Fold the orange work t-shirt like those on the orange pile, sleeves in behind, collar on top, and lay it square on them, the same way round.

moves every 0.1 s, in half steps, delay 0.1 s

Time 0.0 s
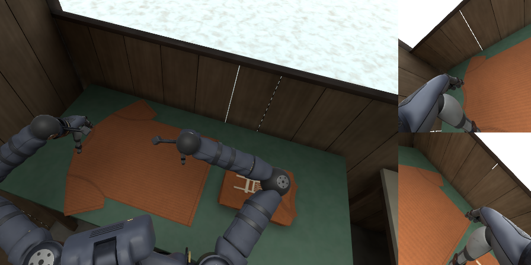C553 R500698379500600500506500600096t515488623i521606624m504606625r487607622l472604602e574672333 L404690382500600500494500400096t515512623i521394624m504394625r487393622l472396602e342682322

hold
B500500497
B499500489
B497500478
B496500467
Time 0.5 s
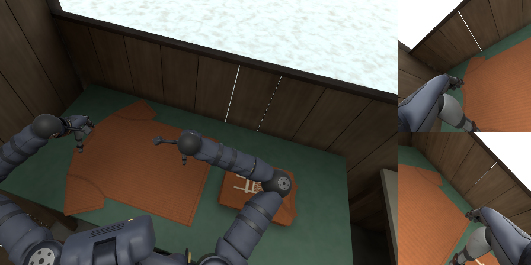C553 R502698378500600500508500600096t515488623i521606624m504606625r487607622l472604602e575672331 L407690383500600500492500400096t515512623i521394624m504394625r487393622l472396602e343682323

R504500499 L504498499 B495500457
R504500499 B494500448
L503500500 B493500440
B492500434
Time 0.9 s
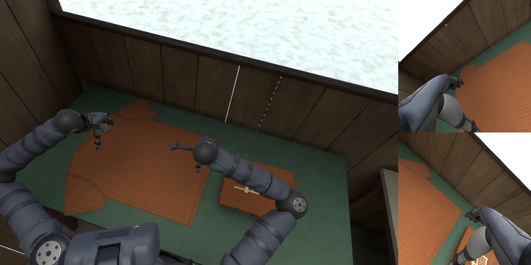C553 R519698369500600500522500598096t515488623i521606624m504606625r487607622l472604602e583672315 L425690388500600500478500402096t515512623i521394624m504394625r487393622l472396602e352682336

B491501428
L501500499 B490501424
R502498496 B490501422
L501498499 B491501421
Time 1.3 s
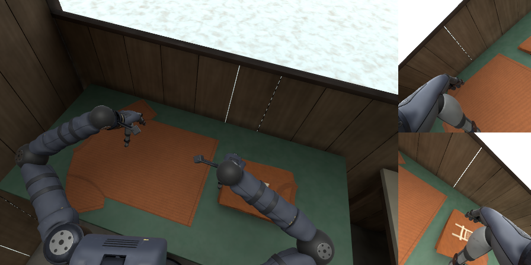C553 R542698351500600500543500590096t515488623i521606624m504606625r487607622l472604602e593672285 L455691390500600500457500410096t515512623i521394624m504394625r487393622l472396602e371682355

R500500500 B491501421
L500500500 B491501424
B491501428
B492501432
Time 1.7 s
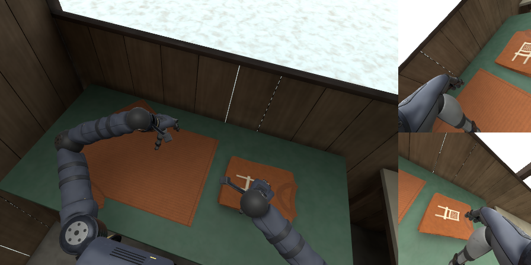C553 R562698326500600500563500578096t515488623i521606624m504606625r487607622l472604602e595672250 L486690385500600500437500422096t515512623i521394624m504394625r487393622l472396602e397682370

B492500439
L499500501 B493500447
B495500455
R497498503 B496500464
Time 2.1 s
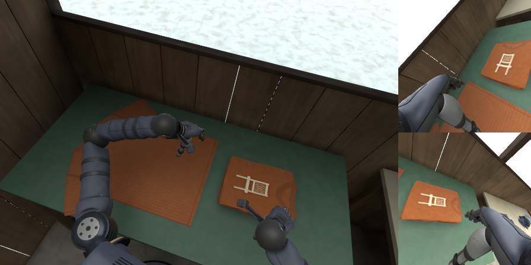C553 R572698305500600500576500565096t515488623i521606624m504606625r487607622l472604602e591672223 L508690376500600500424500435096t515512623i521394624m504394625r487393622l472396602e419682378

L499500501 B497500475
B498500486
R497500503 L496500501 B499500497
B495500512
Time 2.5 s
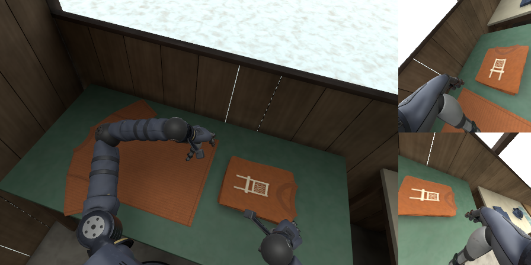C553 R575698297500600500580500560096t515488623i521606624m504606625r487607622l472604602e588672211 L515690372500600500420500440096t515512623i521394624m504394625r487393622l472396602e429682380

B488500528
L494498500 B481499544
R492496500 L490496498 B476499556
L492498500 B473499564
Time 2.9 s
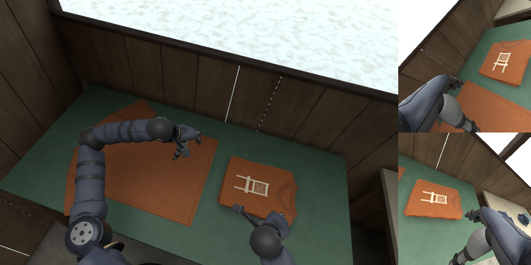C553 R565698305500600500574500568096t515488623i521606624m504606625r487607622l472604602e586672218 L498690374500600500426500432096t515512623i521394624m504394625r487393622l472396602e415682375

L497500500 B471498569
R501500499 B470498571
B471498567
B473499559
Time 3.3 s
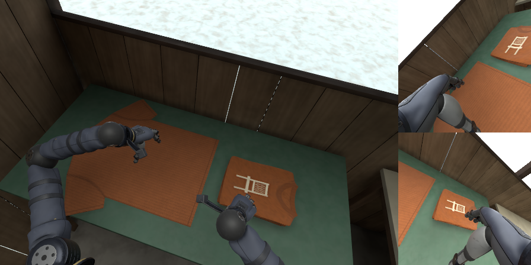C553 R540698317500600500558500581096t515488623i521606624m504606625r487607622l472604602e579672236 L460691370500600500442500419096t515512623i521394624m504394625r487393622l472396602e380682354

B478499549
B484499537
B491500522
R506502503 L506502503
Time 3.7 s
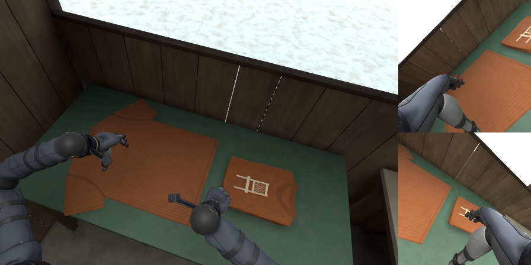C553 R522698321500600500546500589096t515488623i521606624m504606625r487607622l472604602e572671248 L436690363500600500454500411096t515512623i521394624m504394625r487393622l472396602e356682334

R506502500 L507500502
hold
hold
hold
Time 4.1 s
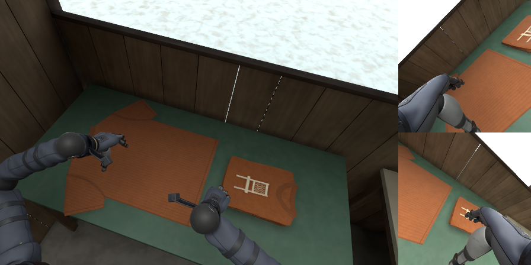C553 R523698321500600500546500589096t515488623i521606624m504606625r487607622l472604602e571672249 L437690363500600500454500411096t515512623i521394624m504394625r487393622l472396602e355682333

hold
hold
hold
R497508503t500506501i500494501m500493500r500493500l500495503 L493508501500498500500t500494501i500506501m500507500r500507500l500505503
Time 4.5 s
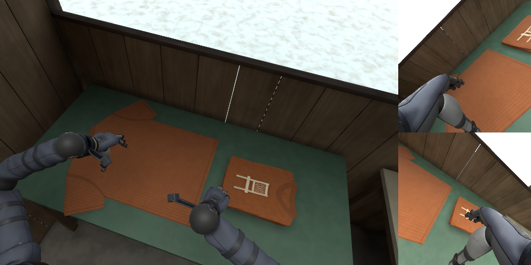C553 R522698321500600500546500589096t515488623i521606624m504606625r487607622l472604602e571672249 L436690363500600500454500411096t515512623i521394624m504394625r487393622l472396602e355682333

R493514504500498500500t500512501i500488501m500488500r500488500l500491505 L484518501500496500500t500489501i500512501m500512500r500512500l500509505
R488520505500496500500t500512501i500487501m500488500r500488500l500491504 L477526502500494500500t500488501i500513501m500512500r500512500l500509504
R488524505500496500500t500513500i500488500m500488500r500488500l501490504 L474530505500494500500t500487500i500512500m500512500r500512500l501510504
R488530508500496500500t500512500i500489500m500488500r500488500l501492503 L472536502500492500500t500488500i500511500m500512500r500512500l501508503
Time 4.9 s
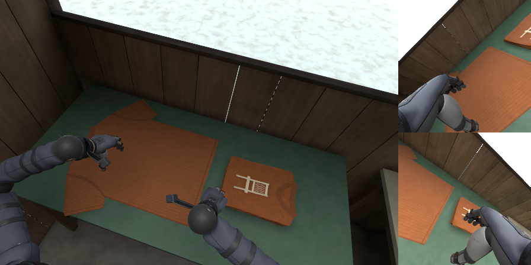C553 R521701322500600500545500590078t515500624i521593626m504594625r488594622l472595607e571673250 L433694363500600500457500410079t515500624i521407626m504406625r488405622l472405607e352684331

R488534508500496500500t500512500i500489500m500488500r500488500l500487502 L469540502500492500500t500498500i500500499m500501500r500506500
R486536508500496500500t500512500i500489500m500488500r500488500l500486501 L465544500500490500500t500487500i500506500m500504500r500506500l500507501
R484540509500496500500t500511500i500488500m500488500r500488500l500489500 L462546500500490500500t500497500i500503500m500504500l500503500
R483544511500494500500t500509500i500495500m500495500r500495500l500497499 L459550497500490500500t500496500i500505500m500505500l500503500
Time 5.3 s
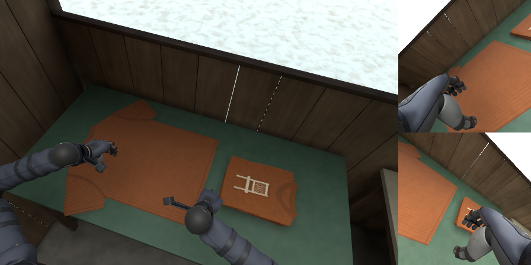C553 R518709324500600500542500591049t515515624i521579626m504579625r488579622l472579610e571676252 L426704364500600500463500407060t515489625i521415625m504413625r488415622l473414610e345687325

R484546509500494500500t500502500i500495500m500495500r500495500l500497500 L459554494500490500500t500495500i500504500m500502500
R484550509500496500500t500502500 L458556493500490500500t501479497i500511499m500505499l500501500
R484550509500496500500t500506499i500494499m500497499 L456558491500488500500t500494500i500504500m500503500
R484552509501496501500t500502500i500499500m500499500l500499500 L455560490500488500500t500507500i500497500m500501500
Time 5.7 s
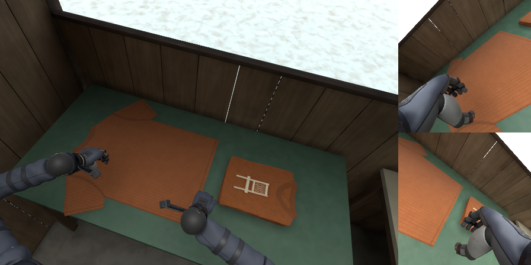C553 R514720326500600499538501592037t515520624i521572626m504573625r488573622l472575609e570681255 L416716363500600500470500404040t516477624i521424625m504419625r488417622l473416610e336689316

R484554509501496501500i500501500 L457562488500488500500
R486554508500496500500 L457562485500490500500
R488554508500496500500 L458560484500490500500
R488554508500496500500 L460558486500490500500
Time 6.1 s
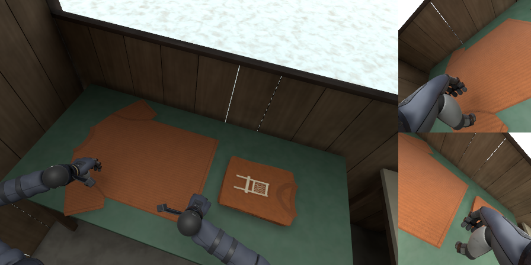C553 R511731328500600500535500594035t515522624i521572625m504572625r488572622l472574609e569687257 L407729360500600500478500402054t515488624i521418625m504419625r488417622l473416609e328689304

R488552508501496499500 L462558483500490500500
R490552507 L463558480500490500500
R491550505500498500500 L464554479500490500500
R491548505 L467550476500492500500e487494466
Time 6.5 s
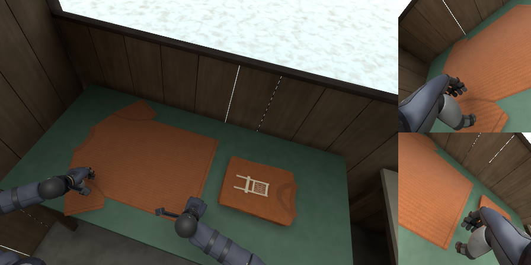C553 R509743330500600500533500594035t515522624i521572625m504572625r488572622l472574609e567693259 L398742356500600500486500401055t515488624i521418625m504419625r488417622l473416609e323686295

R493546504500498500500 L470548476500494500500
R494542503 L473544476500494500500
R496538504501498501500 L474540475499494501500
R497534503 L478536476500494500500
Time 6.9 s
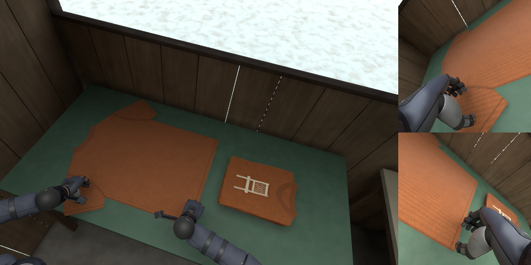C553 R507753331500600500532500595035t515522624i521572625m504572625r488572622l472574609e566699260 L392752351500600500491500400055t515488624i521418625m504419625r488417622l473416609e321684288

R497530503 L482532481500494500500
R497524503 L485526484
R497520500 L488520487500498500500
L492512491
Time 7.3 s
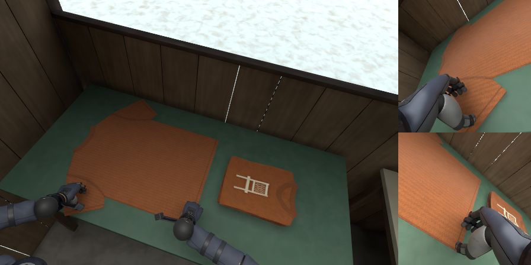C553 R506759331500600500531500595035t515522624i521572625m504572625r488572622l472574609e565702261 L388759347500600500494500400055t515488624i521418625m504419625r488417622l473416609e320682285

R500502500500498500500
hold
hold
hold
hold
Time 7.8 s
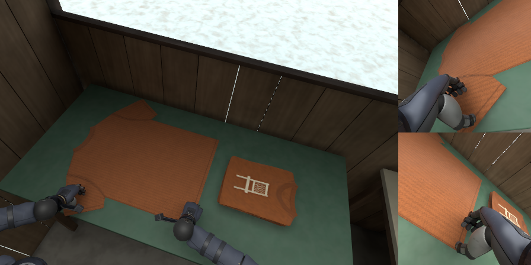C553 R506760331500600500530500595035t515522624i521572625m504572625r488572622l472574609e565703261 L388760346500600500495500400055t515488624i521418625m504419625r488417622l473416609e320682284

R500502500 L500502500
R500506500501500499500 L500506500
R500510500 L500510500501500501500
R499510499501502499500 L500510500
R501512499503502500500 L500510500
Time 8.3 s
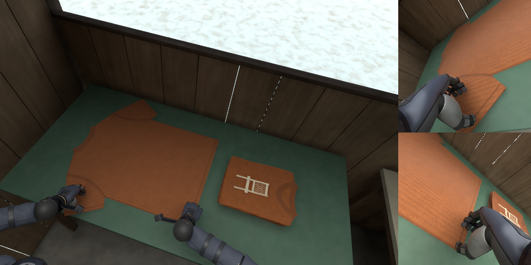C553 R506761331500600501530499595035t515522624i521572625m504572625r488572622l472574609e565704261 L388761346500600500495500400055t515488624i521418625m504419625r488417622l473416609e320682285

R501512499503500500500 L500512500501500499500
R501510499501500499500 L500510500
R500508500501500499500 L500508500
hold
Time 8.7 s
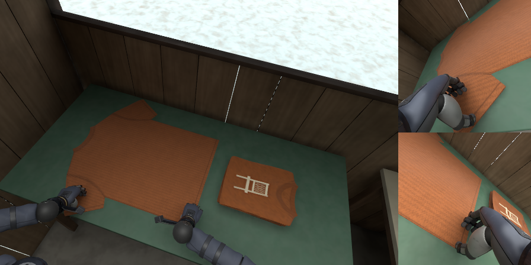C553 R506763331501600502531498595035t515522624i521572625m504572625r488572622l472574609e565705260 L388763346500600501495501400055t515488624i521418625m504419625r488417622l473416609e321682286

hold
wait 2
R500502500 L500502500
R500504500
R500506500 L500502500
